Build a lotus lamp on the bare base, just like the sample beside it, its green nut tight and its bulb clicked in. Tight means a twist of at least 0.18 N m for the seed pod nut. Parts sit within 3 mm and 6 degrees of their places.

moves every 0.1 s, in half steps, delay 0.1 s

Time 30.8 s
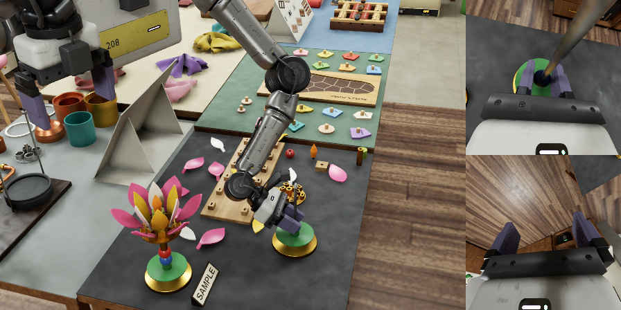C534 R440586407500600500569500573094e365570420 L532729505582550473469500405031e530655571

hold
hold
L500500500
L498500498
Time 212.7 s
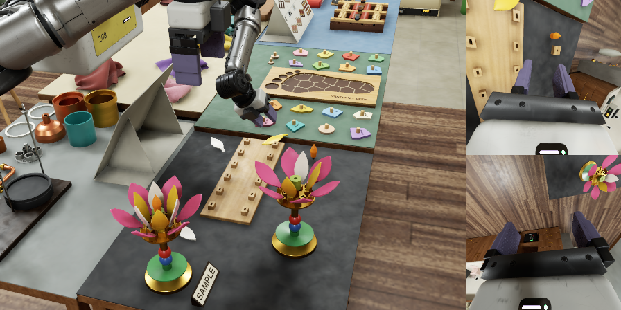C534 R483586436500600500532500595094e410570416 L520706603557578524579456457040e505625660

L543556598546550508500
L547558596548548510500e489494522
L547558590546546510500e481508523
L545558582542540509500e479518517
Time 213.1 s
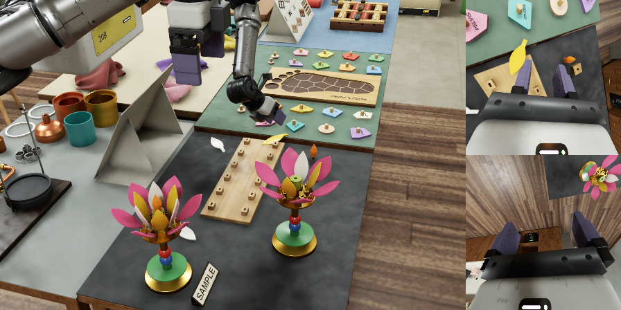C534 R483586436500600500532500595094e410570416 L530719624562573529558483420040e503624665

L544556570534532507500
L534548547520520505500
L523538527510510502500e494520494
L510522512e492516498
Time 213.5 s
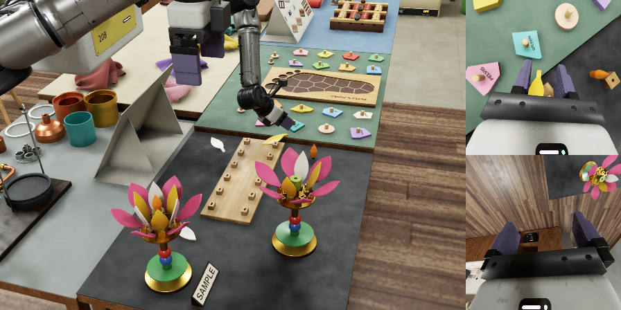C534 R483586436500600500532500595094e410570416 L538730636564571531543500410040e501628665

hold
hold
hold
hold
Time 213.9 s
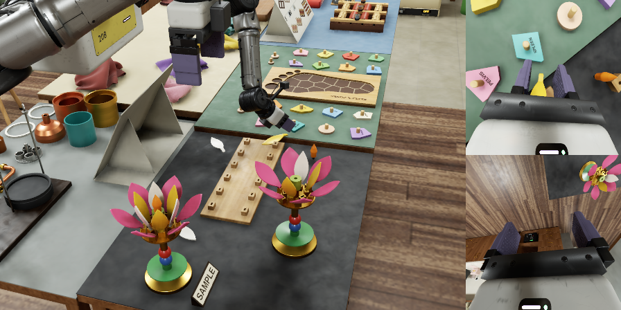C534 R483586436500600500532500595094e410570416 L538730636564571531543500410040e500629665

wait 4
L500504498500500500479
L500506498
L498508498
L498508500
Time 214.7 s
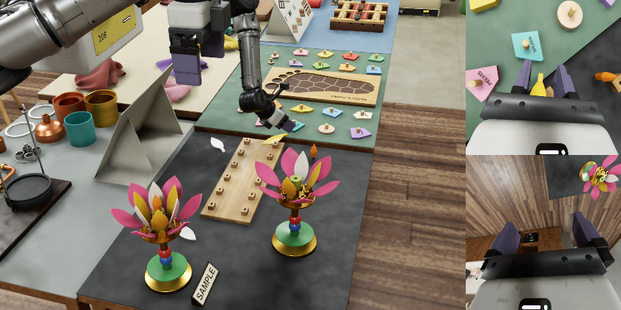C534 R483586436500600500532500595094e410570416 L538731636564571531544500410037e500630664

L500506498
L500506498
L500510498
L500514500
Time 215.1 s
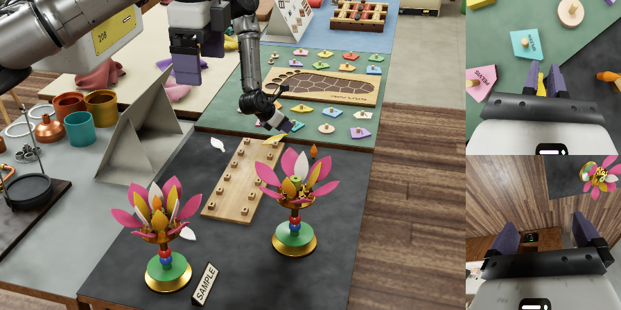C534 R483586436500600500532500595094e410570416 L538733636564571531543500410019e500631663

L500518500
L500520500
L498514498
L498506498
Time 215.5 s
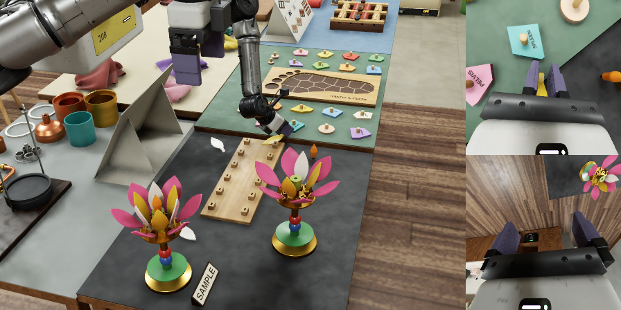C534 R483586436500600500532500595094e410570416 L538737635564571531543500410019e499634661

hold
hold
L500500500500500500489
hold
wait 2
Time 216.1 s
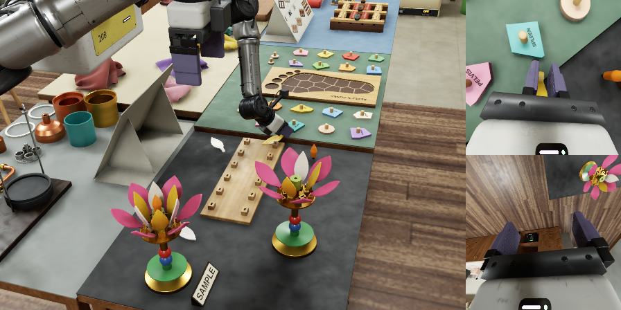C534 R483586436500600500532500595094e410570416 L538737635564571531543500410016e499634661

hold
hold
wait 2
L500474500
L502450496498498500500
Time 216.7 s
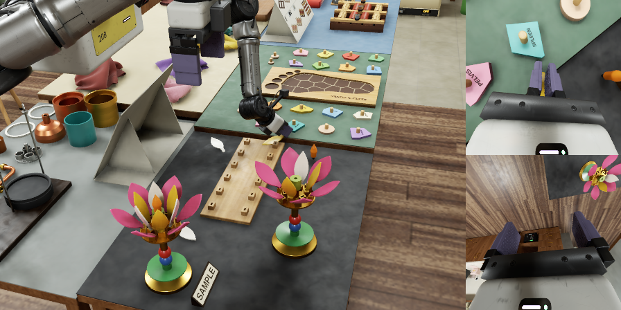C534 R483586436500600500532500595094e410570416 L537737635564571531543500410009e500632662

L505452480496490502500
L508468452494480504500
L509486416492468506500e528510443
L512502394492458508500
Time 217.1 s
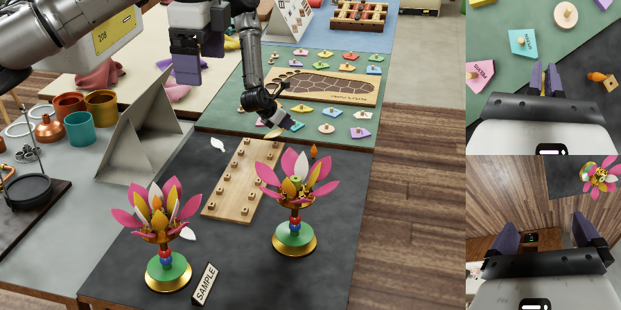C534 R483586436500600500532500595094e410570416 L538728628559573535553498415009e503630659

L514516384490452508500
L512528384492450508500
L510538396494452504500
L507542416496460502500
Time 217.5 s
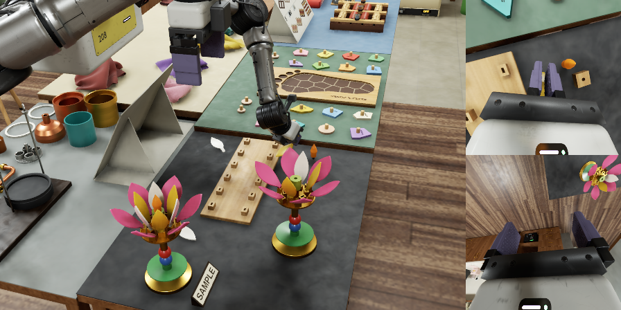C534 R483586436500600500532500595094e410570416 L542732604540578548580496440009e506641635

L502542452498476502500
L501536482
L502526496500498500500
L502516498
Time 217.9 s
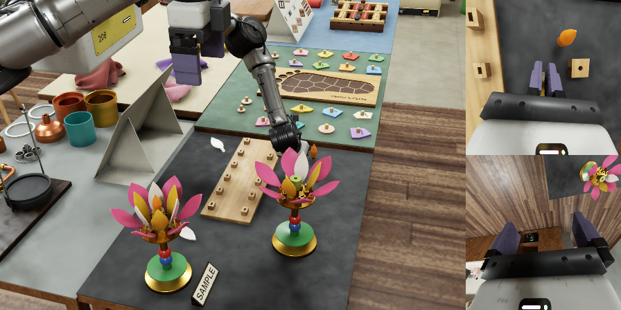C534 R483586436500600500532500595094e410570416 L542741595531579553588497453009e502647623

L500508498
hold
hold
hold
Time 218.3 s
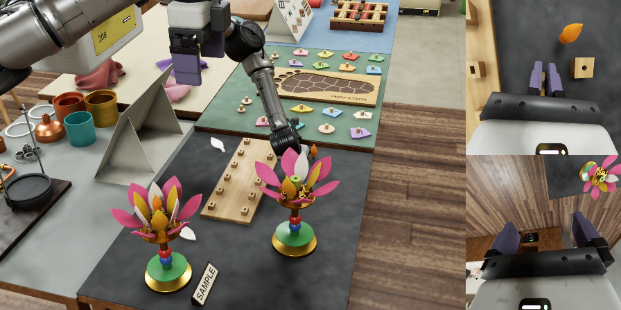C534 R483586436500600500532500595094e410570416 L543742595531579553588497453009e502648622

L502500498500500500538
hold
L500500500
hold
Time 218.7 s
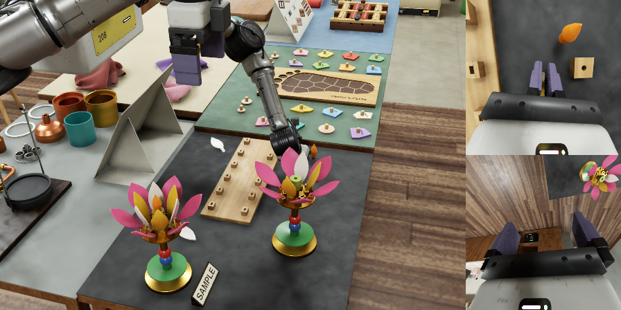C534 R483586436500600500532500595094e410570416 L543742594531579553588497453009e502648622

hold
hold
hold
hold
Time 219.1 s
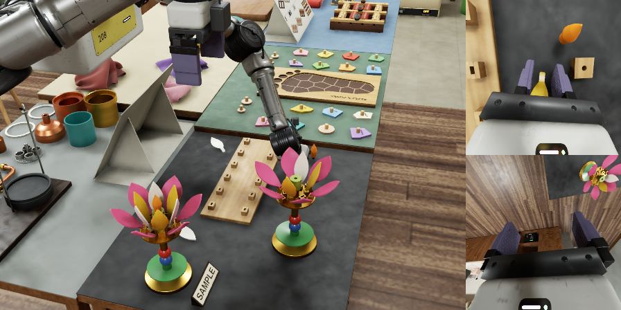C534 R483586436500600500532500595094e410570416 L543742594531579553588497453042e502648622

hold
hold
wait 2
L498480498
L496460492506500498500e518478509
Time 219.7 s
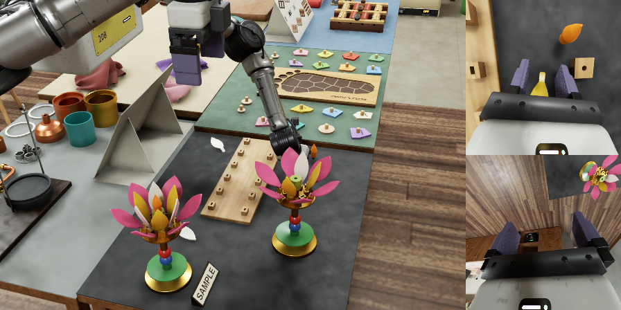C534 R483586436500600500532500595094e410570416 L542741594531579553588497453047e503647623

L489460474520500491500e509490468
L476474453533500485500e491512424
L470490445535500485500e475524407
L476500457530500489500e469528413
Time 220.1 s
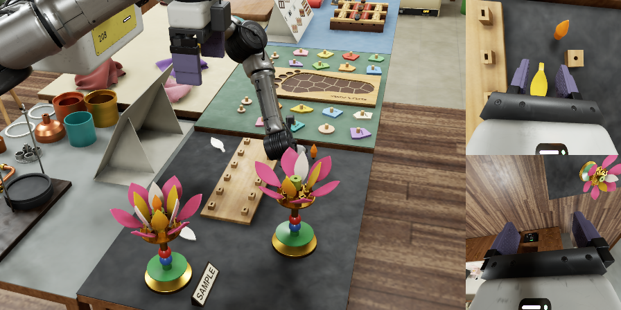C534 R483586436500600500532500595094e410570416 L538735586537565567588499452047e502648611

L487504478518500495500
hold
hold
hold
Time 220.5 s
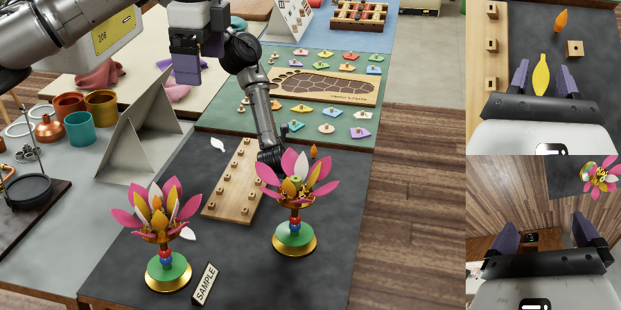C534 R483586436500600500532500595094e410570416 L537735583539558572588500452047e499650604

L500514498500498498500
L502526498500496498500
L500530498
L500524500
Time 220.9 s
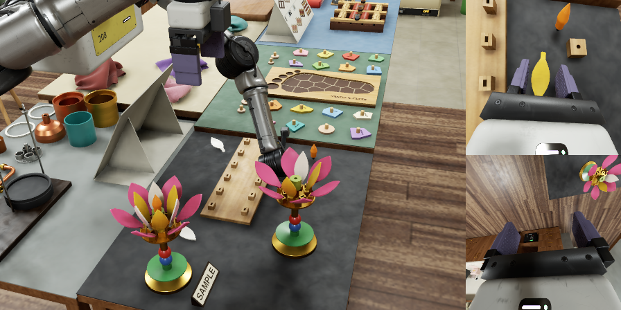C534 R483586436500600500532500595094e410570416 L537739583538558572589500454047e495653600

L500514500
hold
hold
L500500500
L500500500500500500482
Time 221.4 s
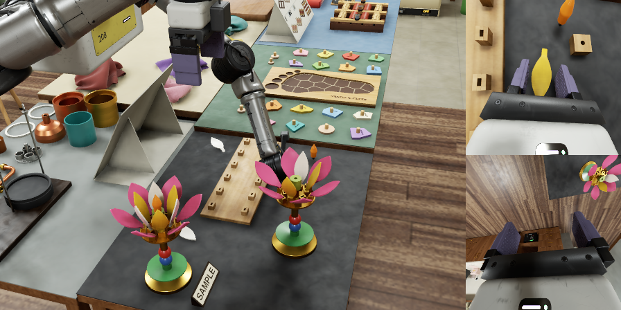C534 R483586436500600500532500595094e410570416 L537741583538558572589500454047e493654598

hold
hold
hold
hold
hold
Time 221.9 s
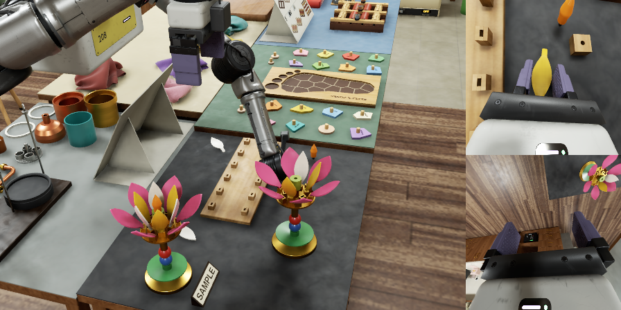C534 R483586436500600500532500595094e410570416 L537741583538558572589500454036e493654598

hold
hold
L500474500500500502500
L498444500500502506500
L494418498501512522500
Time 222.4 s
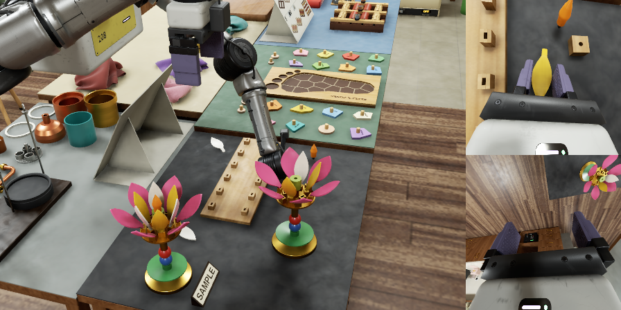C534 R483586436500600500532500595094e410570416 L537736583537559572588501453036e498651603

L484404491505522540500e564434562
L471396481506530554500e558428552
L461394473506536560500e549430542
L451398462502542564500e541436525
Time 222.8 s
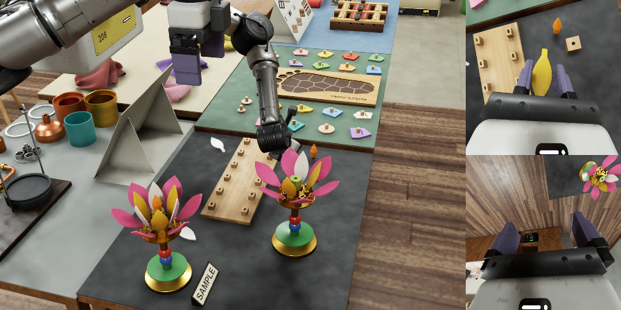C534 R483586436500600500532500595094e410570416 L531714579529569566570532436036e511636615

L448404452500544564500
L446410442498546562500e530436489
L446414434496548560500e529432473
L451420422494550558500e526428457
